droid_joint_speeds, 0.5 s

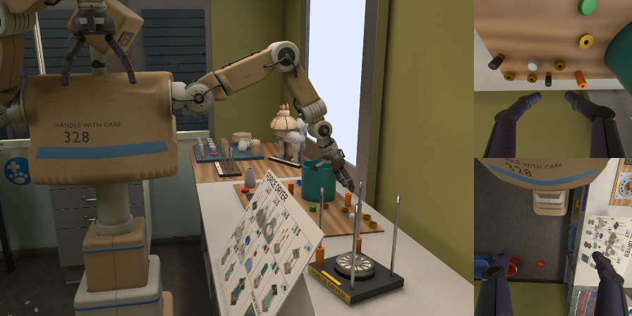R joints 153 -18 -128 48 47 106 -171, 281 45 522, 0 0 -100, 0 100 0, 126, tips 0 -74 146, 0 74 147. L joints 8 120 -97 96 0 -5 88, -2 794 116, -1 47 -88, -100 -3 0, 37, tips 0 27 146, 0 -27 147. Torso joints 528. Base. Camera 1251 202 576, -95 16 -26, 17 99 -2

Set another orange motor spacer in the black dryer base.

[0.00, 0.00, 0.00, 0.00, 0.00, 0.00, 0.00, 0.00, 0.000, 0.000, 0.000, 0.000, 0.000, 0.000, 0.11, -0.34, -0.12, -0.67, -0.40, 0.41, 0.74, 0.71, 0.000, 0.000, 0.000, 0.000, 0.000, 0.000, 0.000, 0.000, 0.000, 0.000]
